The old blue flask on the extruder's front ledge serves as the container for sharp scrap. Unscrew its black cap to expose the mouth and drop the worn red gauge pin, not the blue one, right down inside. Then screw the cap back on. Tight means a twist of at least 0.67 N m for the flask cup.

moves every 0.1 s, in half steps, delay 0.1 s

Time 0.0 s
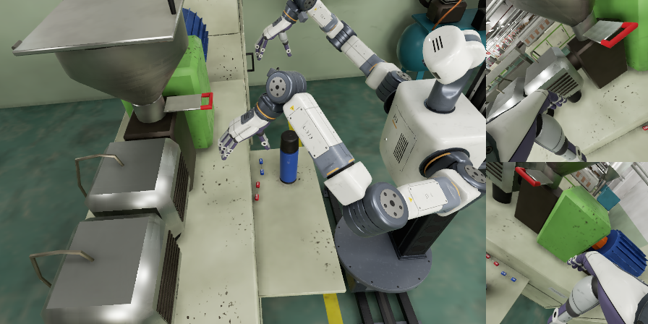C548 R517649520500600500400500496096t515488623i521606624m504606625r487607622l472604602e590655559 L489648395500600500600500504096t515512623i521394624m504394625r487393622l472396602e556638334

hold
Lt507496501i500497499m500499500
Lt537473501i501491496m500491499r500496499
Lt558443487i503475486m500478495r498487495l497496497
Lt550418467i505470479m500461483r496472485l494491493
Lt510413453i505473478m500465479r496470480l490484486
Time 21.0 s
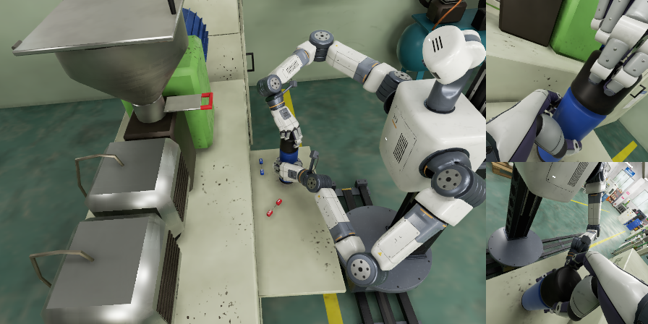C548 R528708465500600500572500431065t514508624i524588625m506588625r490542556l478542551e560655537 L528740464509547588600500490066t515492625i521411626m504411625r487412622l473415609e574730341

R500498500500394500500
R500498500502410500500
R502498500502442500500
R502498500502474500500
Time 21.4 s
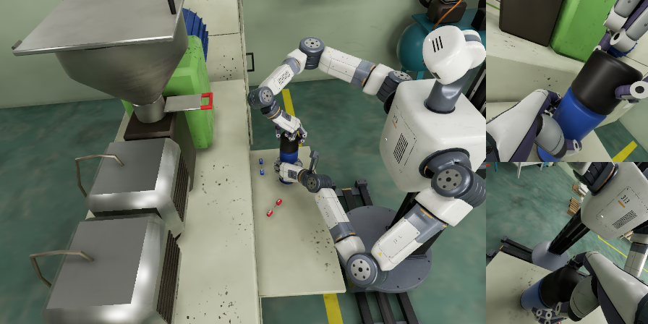C548 R528708465500600499600500493065t515507624i524587625m506587625r490542556l478542551e551655526 L528740464509547588599500490066t515492625i521411626m504411625r487412622l473415609e574730341

hold
Lt502454487m501515498
hold
Rt503530496i498485499m500486498
Rt500505500i500497500m500497500
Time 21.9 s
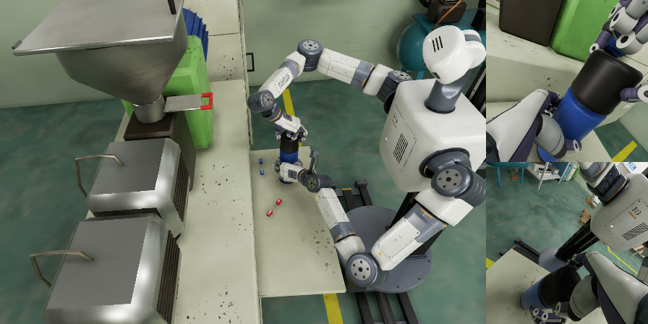C548 R528708465500600500600500499065t515507624i524587625m506587625r490542556l478542551e551655525 L528740464509547588599500490066t515492624i521411626m504411625r487412622l473415609e574730341

Rt500498500i500502500m500502500
R500500502t500497500i500504500m500504500
Rt500492499i500508500m500508500r500499501l500499501
Rt500487499i500511500m500512500r500497503l501497503
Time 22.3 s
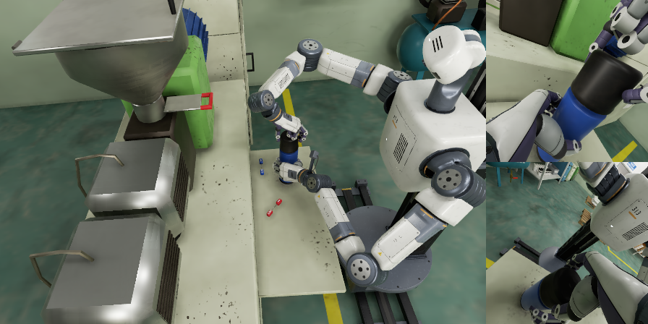C548 R528708465500600500600500499073t515503624i524590625m506590625r490542556l478541551e551655525 L528740464509547588600500490066t515492624i521411626m504411625r487412622l473415609e574730341

Rt500491500i500506500m500506500r500498506l500498505
Rt500498501i500501500m501501500
R500500500500510500500t500504501i500498500r500500503e505492505
R500500500500536500500r500500502l501500502e514494520
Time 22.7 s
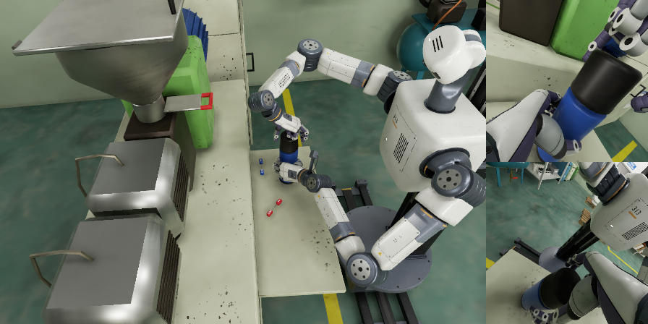C548 R528708465500600500600500498089t515493624i524597626m506597625r490540562l478539556e551654525 L528740464509547588599500490066t515492624i521411626m504411625r487412622l473415609e574730341

R500500500500564500500t500503500r500500502
R500500502500592500500r500500502l501500502e543504561
R500500502500608500500r500500502l500500502
R500500500500614500500r500500502e568498577
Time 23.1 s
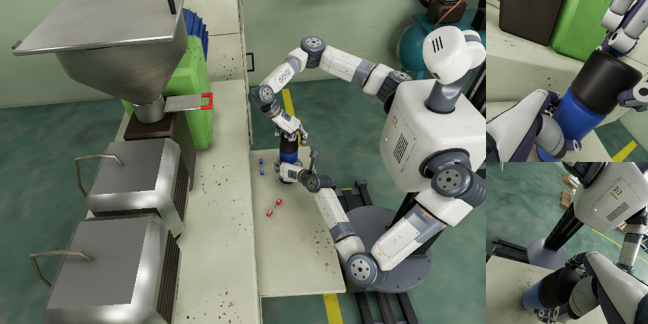C548 R528708465500600501587500450085t515497625i524597626m507597626r490540564l479539558e559655536 L528740464509547588599500490066t515492624i521411626m504411625r487412622l473415609e573730341

R502500500498616500500l500500502
R500500500498616501500r500500501e582496572
R500500500500614502500
R500498500500606502500e570482545
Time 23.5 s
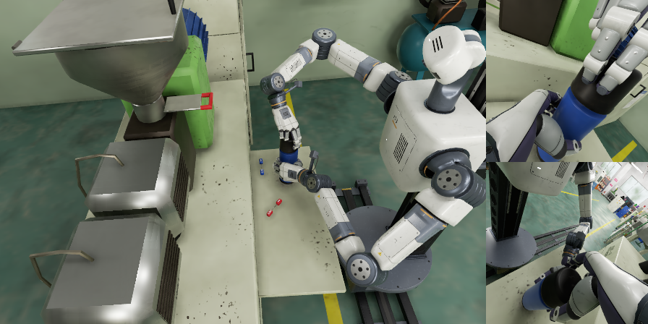C548 R528708465500600501524500403085t515497625i524597626m507597626r490540566l479539560e574654550 L528740464509547588599500490066t515492624i521411626m504411625r487412622l473415609e574729341

R500498498500600502500e560472532
R502498499498590501500
R502500499498582500500
R500500500500578500500
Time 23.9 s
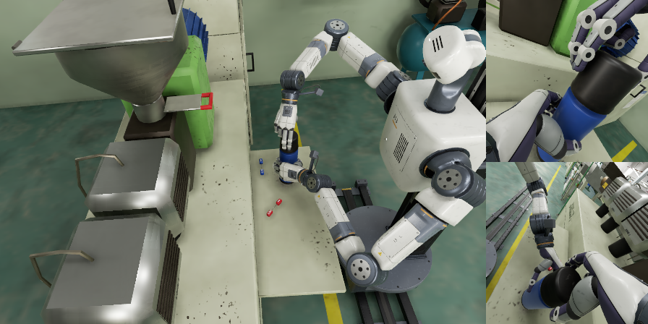C548 R528708465500600500458500409085t515497625i524597626m507597626r490540566l479539560e583649555 L528740464509547588599500490066t515492624i521411626m504411625r487412622l473415609e574729341

R498500500500578500500
R500500500500580500500e489500493
R500500500500582500500
R498500500500590500500
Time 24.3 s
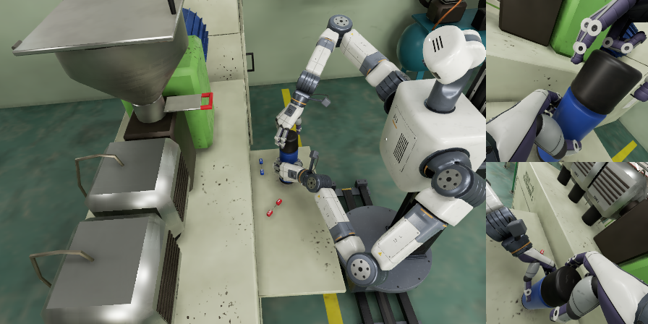C548 R528708465501600500416501445085t515497625i524597626m507597626r490540566l479539560e582648553 L528740464509547588599500490066t515492624i521411626m504411625r487412622l473415609e574730341

R499498498500596502500
R499498498500606500500
R498500500500612500500e417452409
R498500500502614500500
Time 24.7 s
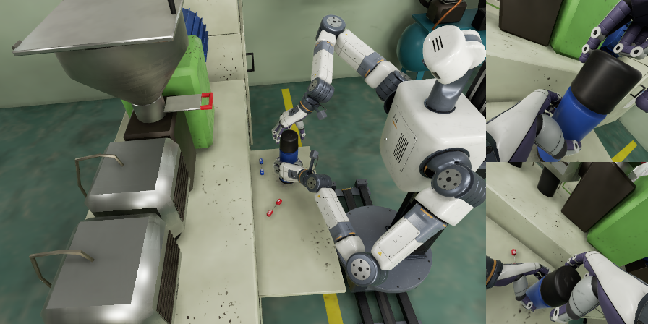C548 R528708465500600499401501511085t515497625i524597626m507597626r490540566l479539560e568640540 L528740464509547588599500490066t515492624i521411626m504411625r487412622l473415609e574730341

R498500500502616500500e425464392
R500502498502610499500
R500502500500602498500e459470412
R500500500500570498500e480468438
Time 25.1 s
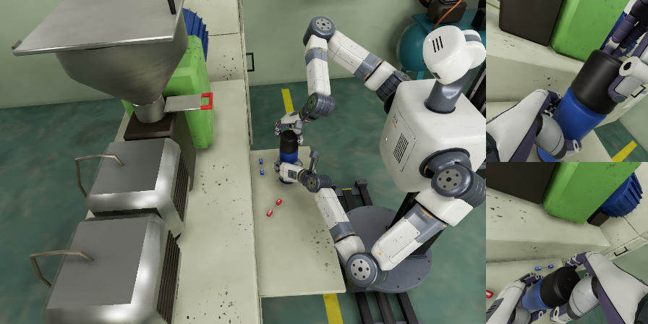C548 R528708465499600500437500578085t515497625i524597626m507597626r490540566l479539560e556634521 L528740464509547588599500490066t515492624i521411626m504411625r487412622l473415609e574730341

R500498500502532499500
R502500500500508498500
hold
hold
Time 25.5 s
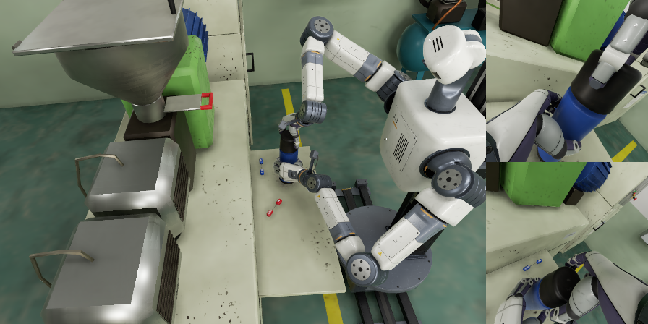C548 R528708465500600500456500590085t515497625i524597626m507597626r490540566l479539560e555632518 L528740464509547588599500490066t515492624i521411626m504411625r487412622l473415609e574729341

R500500500500500500500t500504500i500496500m500496500
hold
Rt500504500i500496500m500495500
Rt500504500i500496500m500495500
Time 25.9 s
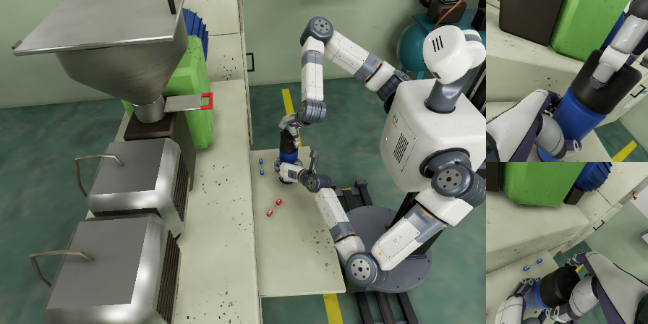C548 R528708465500600500456500590078t515501625i524593626m507593626r490540566l479539560e555632518 L528740464509547588599500490066t515492624i521411626m504411625r487412622l473415609e574729341

Rt500504500i500496500m500495500
Rt500504500i500496500m500495500
Rt500499500i500496500m500495500
R500500500500496500500i500495500m500500499
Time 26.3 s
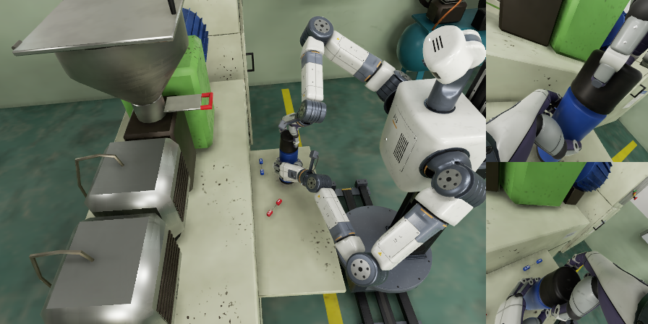C548 R528708465500600500456500590070t515504624i524589625m507588626r490540566l479539560e555632518 L528740464509547588599500490066t515492624i521411626m504411625r487412622l473415609e574729341

R500500500500476500500t501517500i499493500m500493499r500500499l500500499
R500500500500452500500t502536496i499486500m499486498r500500497l501500497
R500500500500420500500t503549489i498479498m499478495e534502557
R500500500500398500500i498478498r500500497l501500497
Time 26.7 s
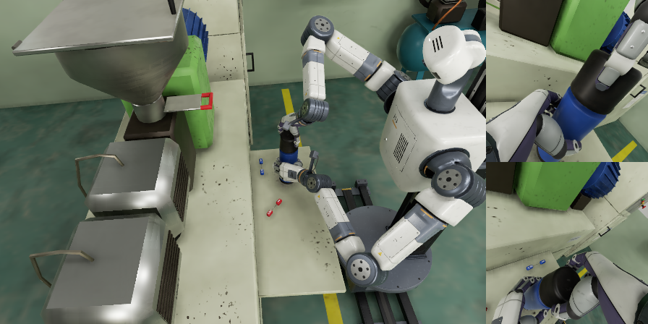C548 R528708465500600500437500578066t515506625i524588626m506587625r490540564l479539558e559632524 L528740464509547588600500490066t515492624i521411626m504411625r487412622l473415609e574729341

R502500500500386500500t503546488i498475497m500475494r500500497l501500497
R501500502500384500500e577542608
R500500502500386500500r500500497l500500498
R500500500498390500500r500500497l500500498e581550585
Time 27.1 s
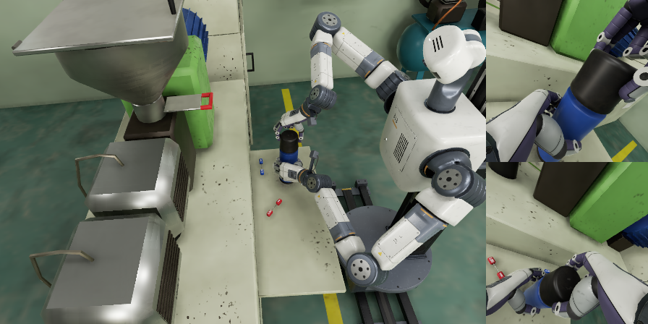C548 R528708465500600501400500509065t515507625i523588626m506587625r491540561l480539555e573639544 L528740464509547588599500490066t515492624i521411626m504411625r487412622l473415609e574729341

R500500500498400500500
R500500500498408500500t502546489r499501498l500501498
R500500500498414500500
R500500500498418500500
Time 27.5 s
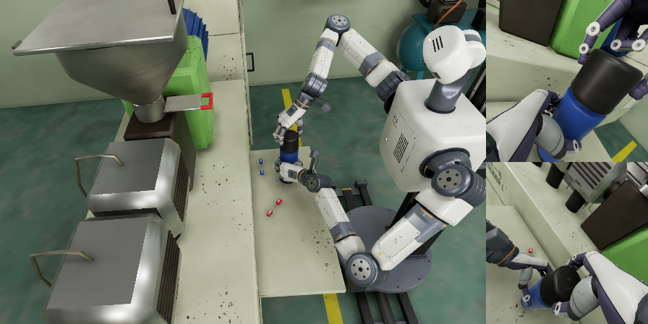C548 R528708465500600501418500443065t515507625i523588626m506587625r490540558l479540552e583647554 L528740464509547588599500490066t515492624i521411626m504411625r487412622l473415609e574730341

R500500500498420500500
R500500500500420500500r500501499l500501499
R500500500500416500500
R500500500500412500500
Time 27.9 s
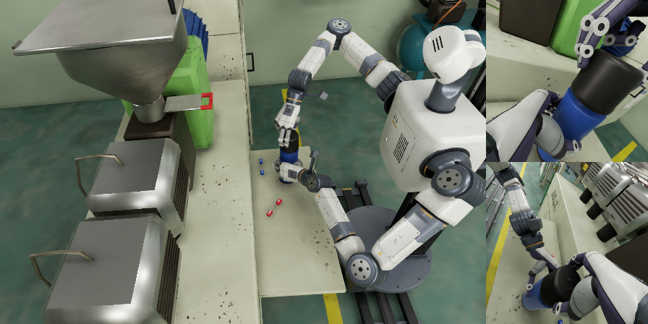C548 R528707465500600500461500408065t514507625i523588626m506587625r490541557l478541552e582652554 L528740464509547588600500490066t515492624i521411626m504411625r487412622l473415609e574730341

R500500500500406500500r500502499l500501499
R500500500500394500500e431508453
R500500498500384498500
R500500498500382500500e421500432
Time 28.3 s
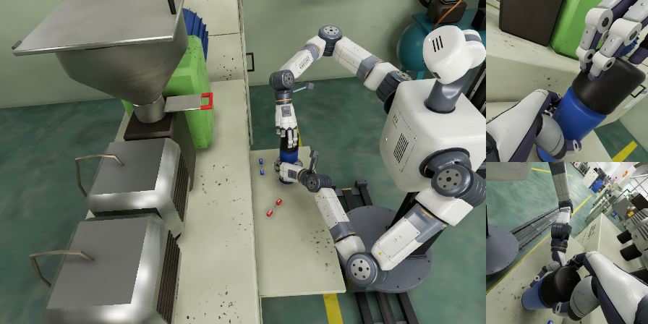C548 R528707465500600500529500404065t514507625i523587626m506587625r490543556l478542551e569654546 L528740464509547588600500490066t515492624i521411626m504411625r487412622l473415609e574730341

R500500500500380500500
R502500500500380500500e428498420
R500500500500388498500 Lt503454488i498526497m501515498r501508500
R500500500502400499500e454494434
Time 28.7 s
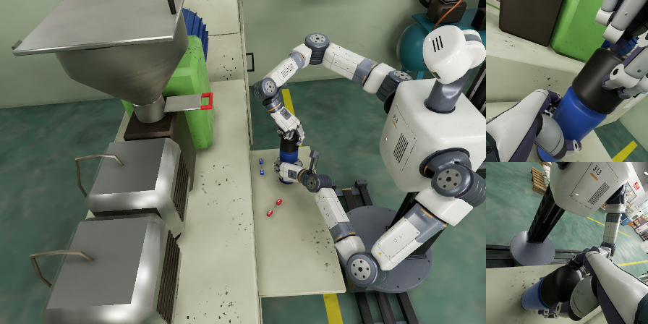C548 R528707465500600499590500457065t514507625i523587626m506586625r490543556l478542551e555655531 L528740464509547588599500490066t515492624i521411626m504411625r487412622l473415609e574730341

R500498502502426500500
R501492502502462500500
R501490504
hold
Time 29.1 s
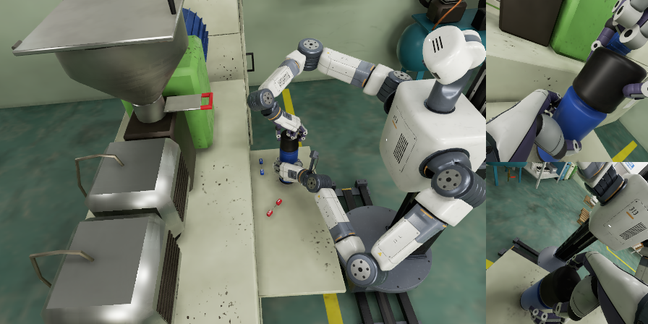C548 R528706465500600500600500499065t514507625i523587626m506586625r490543556l478542551e551654525 L528740464509547588599500490066t515492624i520411625m504411625r488412622l473415609e574730341

hold
R500500500
hold
Lt502463493i499520499m501512499r501506500
R500492500 L500502500500502500500t500485499i499508500m500505500r500502500
R500484500t505546488m500476494 Lt500501500i500499500m500499500r500499500l500499500
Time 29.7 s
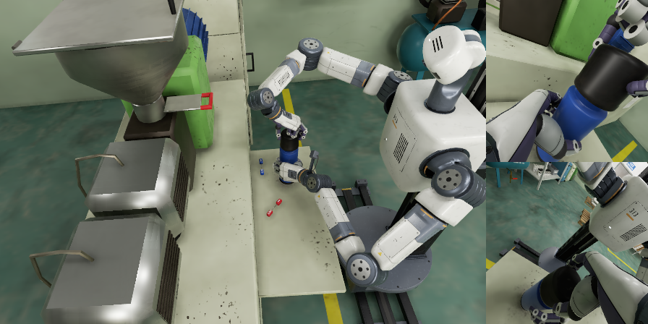C548 R528706465500600500600500498065t514507625i523587626m506586625r490543556l478542551e551654525 L528740464509547588599500490067t515492624i521411626m505411625r488412622l473415609e573729341

R500468500 Lt500503500i500497500m500497500r500497500
R500454500 Lt500504499i500495500m500495500r500495500l500495500
R500448500e505472497 Lt499517499i500489500m500485500r500488500l500488496
R500448500e505470495 Lt500517498i500489499m500485500r500485500l500486494
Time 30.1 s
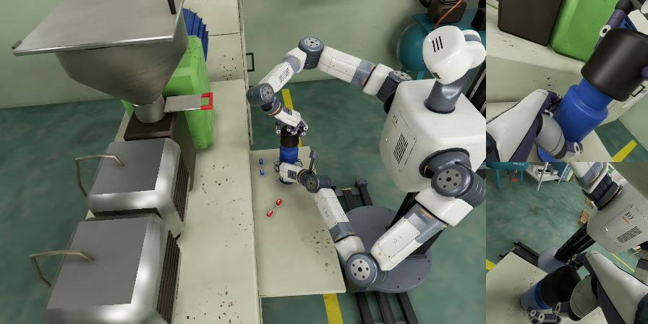C548 R528699465500600500600500498065t515507624i523587625m506586625r490543556l478542551e552650525 L528740464509547588599500489076t516497624i521406626m504406625r488408622l472410609e573729341

R500458500 L499498494t500511499i500492499m500492500r500491500l500492496
R500472500 L498498483t500501500i500498500m499500500l499493497
R500486500 L496498466m500502500l499495497
L495500452
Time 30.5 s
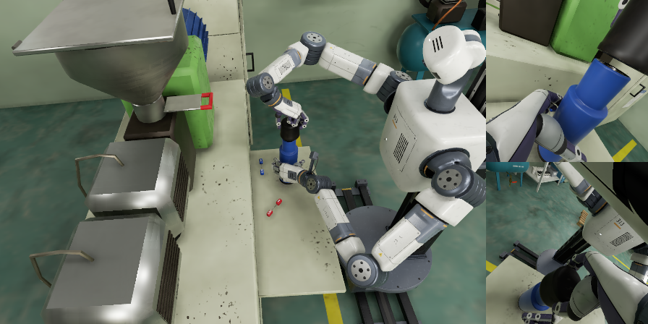C548 R528691465500600500600500498065t515507624i523587625m506586625r490543556l478542551e552647524 L528740462510547588599500489096t515511623i521396625m504396625r488396622l473401605e574728338

L495500441t500499500
L495498443
L494500455
L497500470e504482472
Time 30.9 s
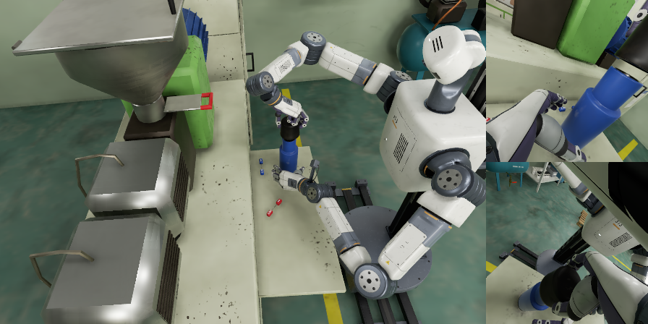C548 R528691465500600500600500498065t515507624i523587625m506586625r490543556l478542551e552647524 L526740451509547588599500489096t515510624i521397625m504396625r488396622l473401605e577724328

Le501490486
Rt502546489 L499500496
hold
hold
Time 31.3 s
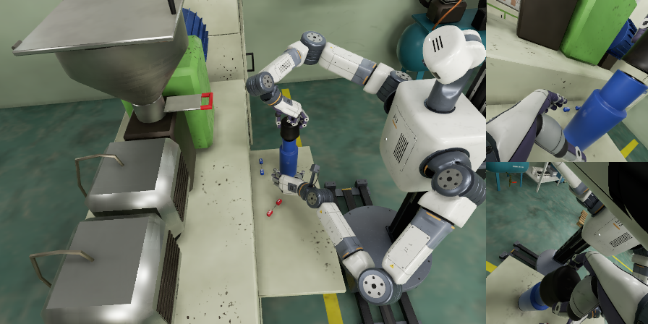C548 R528691465500600500600500498065t515507625i523587625m506586625r490543556l478542551e552647524 L526740448510547588599500489096t515510623i521397625m504396625r488396622l473401605e577723326

R501500513500504500500 L497506495491504504500t500486501i500512500m500511500r500510500l500510504
R502500527500510500500 L492510490480508508500t500485501i500513500m500512500r500511500l500512504
R502500552500520500500 L489514487473512512500t500487501i500511500m500512500r500510499l499512503
R502500572500526500500e542506559 L489514487468516513500t500489500i500511500m500512500r500511500l499510500
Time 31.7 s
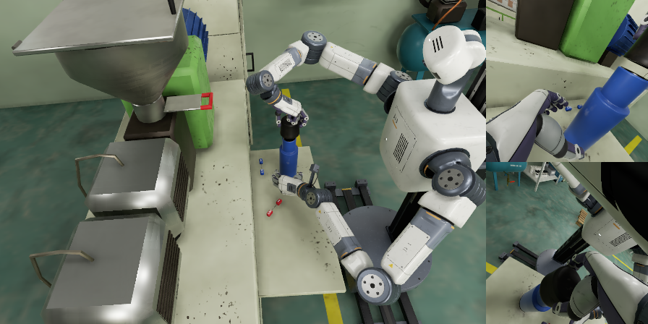C548 R528691469500600500600500494065t515507624i523587625m506586625r490543556l478542551e555648529 L525741446511555583599503485074t515497625i521409625m504407625r488406622l473414610e572717325

R501500591500532500500e552506568 L487516485466518513500t500488500i500512500m500512500r500511500
R504498597500536500500e559512571 L487516485464518512500t500489500i500511500m500512500r500512500
R504500595500536500500e559514565 L487518485464518514500t500490500i500510500m500511500r500512500
R503500585500532500500e555512554 L489518487466518515500t500492499i500505500m500503500r500508500l500502500
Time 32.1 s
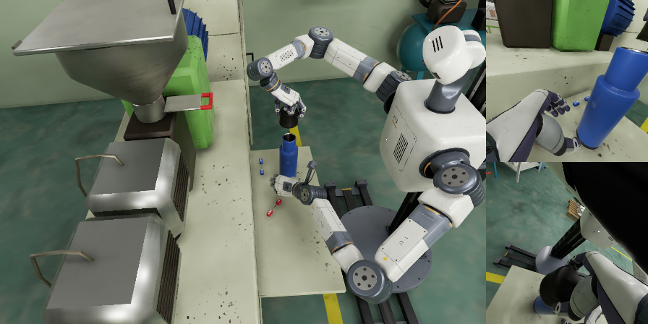C548 R529691487500600500596500470065t515507624i523587625m506586625r490543556l478542551e566650543 L523746443514574566596507472048t515484625i521422626m504421625r488420622l472421609e563705325

R502500562500524500500 L487518485466516515500t500498500i500504500m500504500r500504500l500503500
R501500539500514500500 L487518485466516513500t500491498i500507499m500504499r500502500e465448517
R500500518502506500500 L487518485466518513500t502477494i500514497m500509498
L489518487466518515500t500501500i500499500m500501500
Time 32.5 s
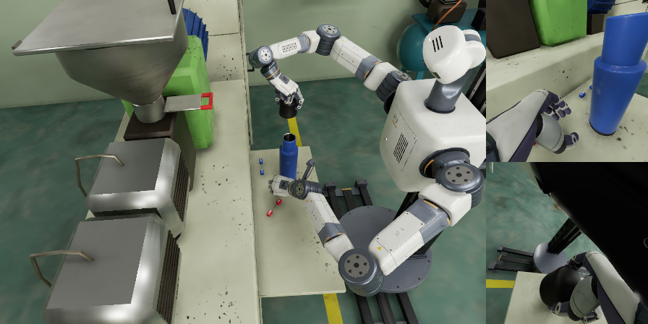C548 R529691499500600499590500457065t515507624i523587625m506586625r490543556l478542551e572652548 L520750439512589545591508459032t515475624i521430625m504427625r488426622l472424609e557695328

R500498500 L489518487466518515500
L491518486466516513500
L491518488466516513500
L489520487466516515500
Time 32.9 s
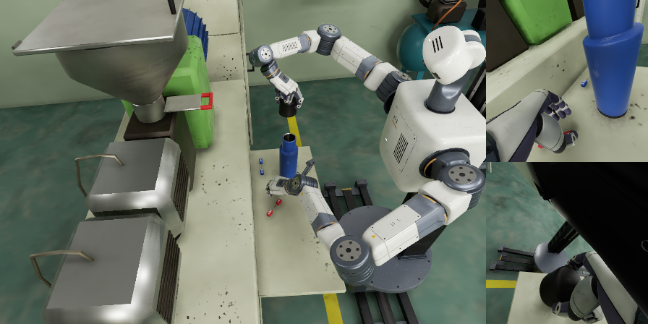C548 R529691499500600500590500456065t515507624i523587625m506586625r490543556l478542551e572652548 L518754435507598521585505447036t515478624i521428625m504428625r488427622l472424609e552688333

L491518488470516514500
L492514490475514511500e483474527
L495508495485506505500
hold
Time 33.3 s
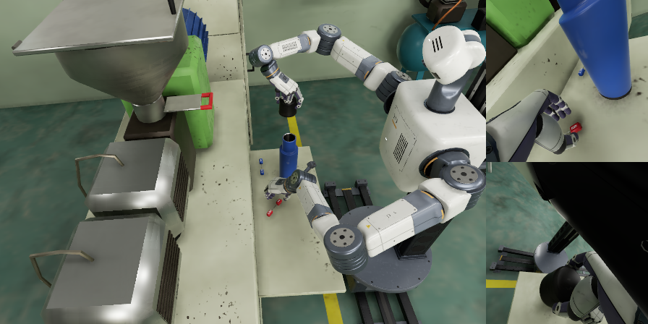C548 R529691499500600500590500456065t515507624i523587625m506586625r490543556l478542551e572652548 L515758432500600501578500438037t515479624i521427625m504428625r488427622l472424609e549684338

L500500500500500500500
hold
hold
R500500500 L502510500t500496500i500502500m500501500r500503500l500503500
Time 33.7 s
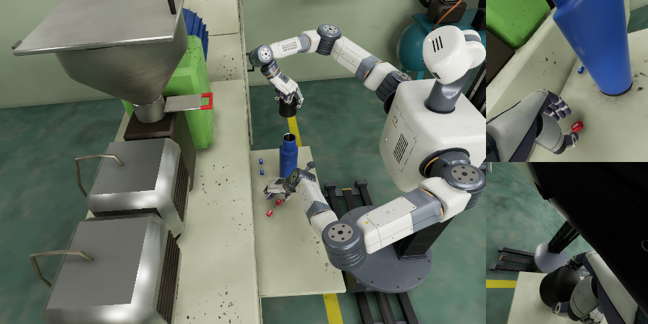C548 R529691499500600500590500456065t515507624i523587625m506586625r490543556l478542551e572652548 L515758432500600500578500438037t515479624i521427625m504428625r488427622l472424609e549684338

L502522500t501484497i500508499m500504499
L500536500500498500500t500493499i500504499m500502499
L500542502t501483496i500510498m500506499
L500538502t499508502i500497501m500500501
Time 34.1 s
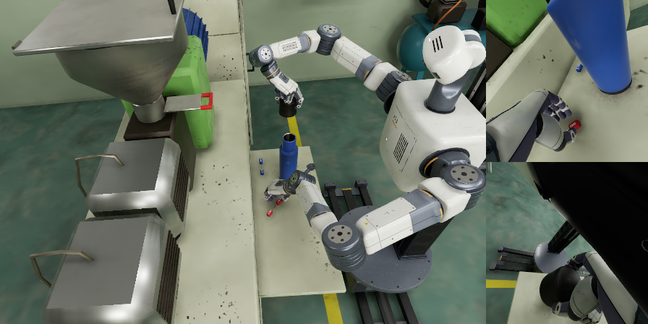C548 R529691499500600500590500456065t515507624i523587625m506586625r490543556l478542551e572652548 L516763432500600500579500438022t516469623i521433624m504430624r488430622l472427609e549688339

L502526500
Lt499512502
L500506498
Lt500505500i501497500
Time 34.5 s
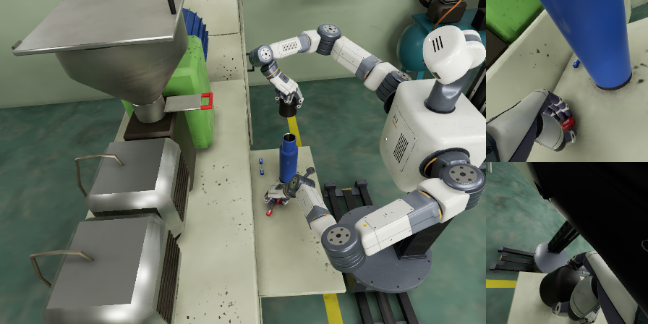C548 R529691499500600500590500456065t515507624i523587625m506586625r490543556l478542551e572652548 L516767432500600500579500438028t515474624i521432625m504431625r488430622l472427609e550690340

Lt500504501
Lt500504501
L500504498t500497501i500503501m500505500r500505500l500505500
L502502499
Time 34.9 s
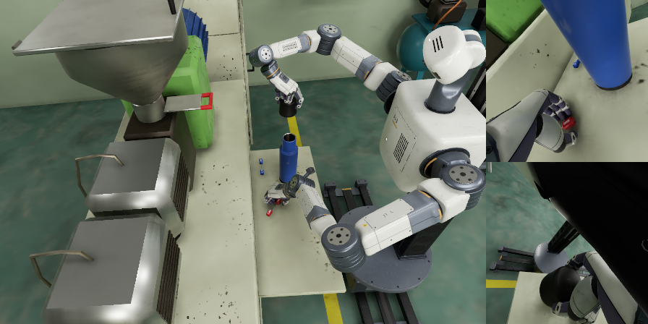C548 R529691499500600500590500456065t515507624i523587625m506586625r490543556l478542551e572652548 L515767432500600500579500438030t515475624i521430625m504431625r488431622l472428609e549690340

L502502499t500496500i500505500m500505500r500505500l500505500
L500502498t500494499i500508499m500505500r500505500l500505500
Li500507499m500505500r500505500l500505500
Lt500495500i500506500m500505500r500505500l500506500
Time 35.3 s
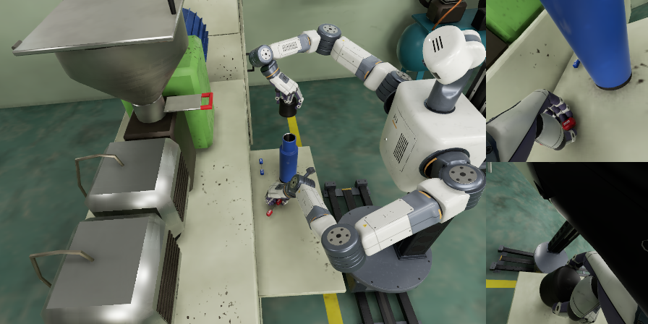C548 R529691499500600500590500456065t515507624i523587625m506586625r490543556l478542551e572652548 L515767432500600500579500438017t515470624i521438625m504439625r488438622l472435609e550690340

L500500500500502500500i500504500m500505500r500505500l501506500
L500500500500500500500t500501500i500505500m499500500r500505500l501506500
L500502500t500498499i500501499m500501499r500506500l500505500
L500502500500500500500t501490497i499504498m500503498
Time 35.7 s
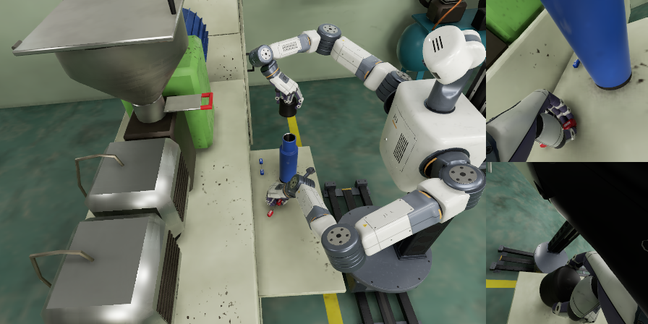C548 R529691499500600500590500456065t515507624i523587625m506586625r490543556l478542551e572652548 L515767432500600500579500438014t515470624i521441626m504440625r488444622l473443609e550690340

L500494500t502481494i499507497m500505498l500502500
L500482500502500499500t502478493i499510497m500506498
L500460500509496496500i499511496e502478482
L499434498518494494500i499512496m501508497e505466468
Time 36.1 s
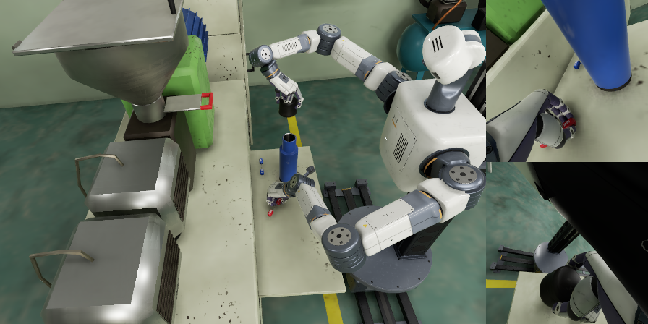C548 R529691499500600500590500456065t515507624i523587625m506586625r490543556l478542551e572652548 L516763432501600502579500439011t516466624i521440626m504440626r488447622l472444609e550688338

L499416498525492491500i500513495
L499410496529490488500t501482493
L499408498534488487500
L499408496536488488500e523480452
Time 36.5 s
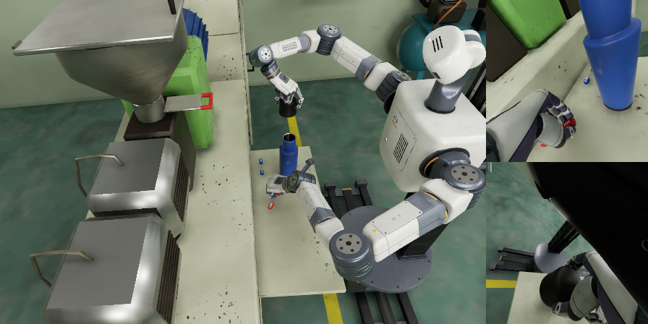C548 R529691499500600500590500456065t515507624i523587625m506586625r490543556l478542551e572652548 L515745432507597523584506445011t515466624i522441625m505440626r488447622l472444609e553682329

L500410498536488488500e523478456
L500408498536488488500
L500410498534490487500
L499410498534490487500
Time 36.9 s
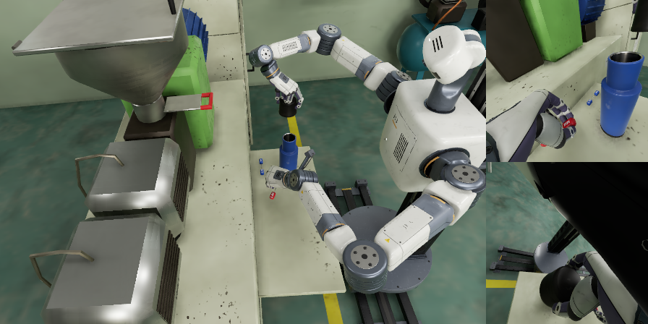C548 R529691499500600500590500456065t515507624i523587625m506586625r490543556l478542551e572652548 L516726433513588546588511455011t515466624i522441625m505441626r488447622l472444609e557679320

L499410498534488487500
L500410498536488486500e521488470
L502416499536490488500
L503420503534490487500
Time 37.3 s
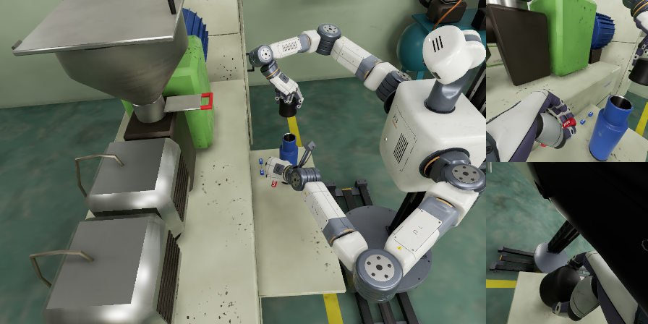C548 R529691499500600500590500456065t515507624i523587625m506586625r490543556l478542551e572652548 L516707433515572567593513465011t515466624i522441625m505441626r488446622l472444609e562676315

L504426509534488487500
L507434516534488487500
L511444523534490487500
L513454532534490487500
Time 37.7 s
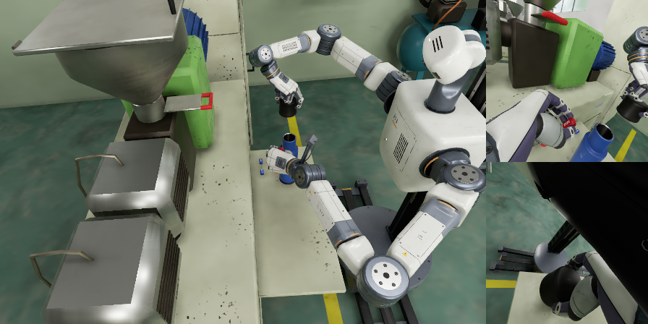C548 R529691499500600500590500456065t515507624i523587625m506586625r490543556l478542551e572652548 L517692437515553584596512476011t515466624i522441625m505441626r488446622l472444609e563681314

L517462541536488488500
L518470547536488488500
L521476552536488488500
L523484559536490488500i499512496m500509496
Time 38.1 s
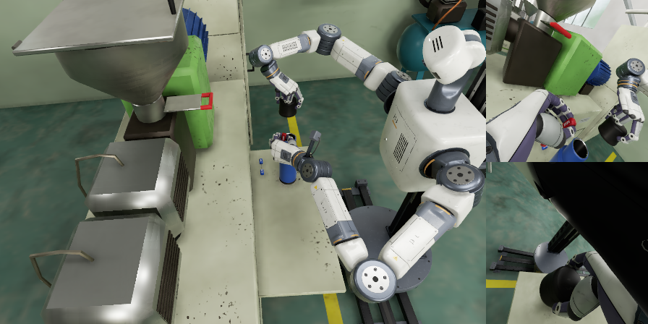C548 R529691499500600500590500456065t515507624i523587625m506586625r490543556l478542551e572652548 L521684447511530595599508486011t515466624i522441625m505441626r488446622l472444609e562697321

L526490564534490487500e504610581
L527496568534488487500e513612595
L523498561529488488500
L516500545522492493500
